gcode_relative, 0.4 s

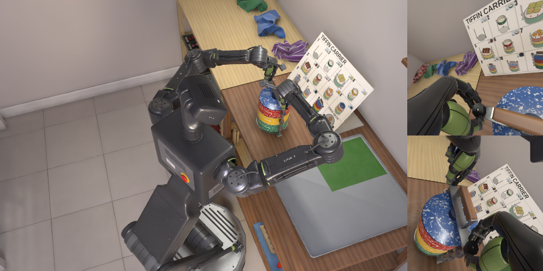R 498 -49 1038, -1 0 -100, 93 36 -1, 20, tips 15 27 124, 23 63 125, 6 63 125, -10 43 56, -22 41 51. L 572 111 1040, 0 0 -100, -96 -27 0, 20, tips 13 -32 124, 24 -67 125, 6 -66 124, -10 -40 64, -22 -39 58. Base. Camera -470 -662 2286, 38 47 -80, 74 -67 -4

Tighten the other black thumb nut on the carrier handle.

T1 G91 G1 X0.0 Y0.7 Z0.0 A0.0 B0.0 C0.0 S5.6
T2 G91 G1 X0.2 Y0.5 Z-0.3 A0.1 B0.0 C-42.3 S3.7
T2 M100 (thumb) 1.2 -5.5 -2.5
T2 M100 (index) -1.1 5.1 -1.1
T2 M100 (middle) 0.1 4.2 -1.5
T2 M100 (ring) 0.0 0.0 -2.5
T2 M100 (little) 0.0 -1.0 -2.4
